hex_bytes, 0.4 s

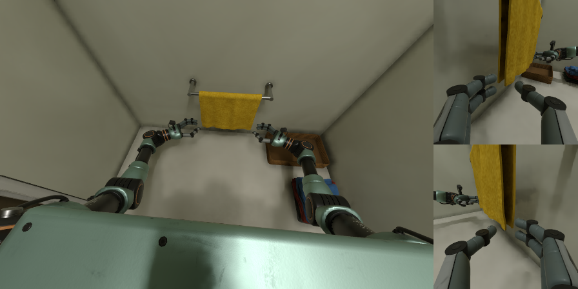R 219 608 484, -82 6 57, 57 0 82, 30, tips 0 -24 145, 12 23 147, -12 23 146. L -113 608 514, 90 6 43, 43 0 -90, 30, tips 0 24 145, 12 -23 146, -12 -23 146. Base. Head 5 57. Camera 790, 0 84 54, 100 0 0

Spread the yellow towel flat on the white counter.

8057C08B8803819812C1E80080080080080080080080080080983C8CA7FD81D7F1C31800800800800800800800800800800800800800800
